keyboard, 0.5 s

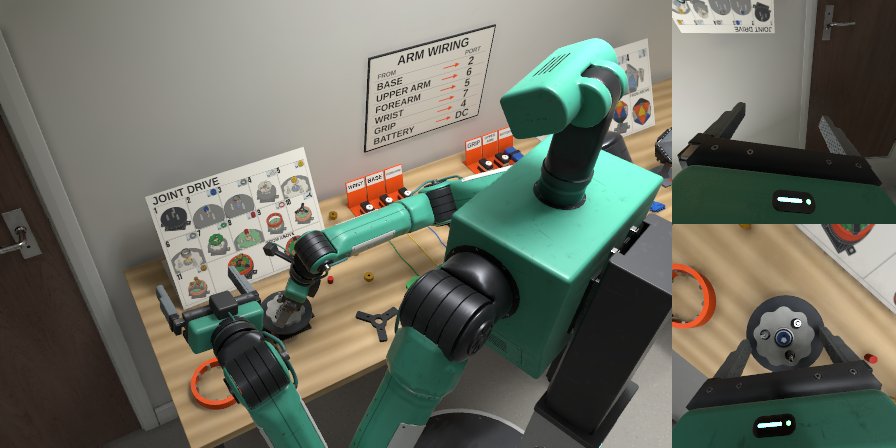R -110 1114 895, -34 94 7, 20 0 98, 101. L -217 732 629, -54 7 84, -84 -19 -52, 110. Base. Camera 1996, 0 69 72, 100 -1 0

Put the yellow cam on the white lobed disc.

R> r29 w1
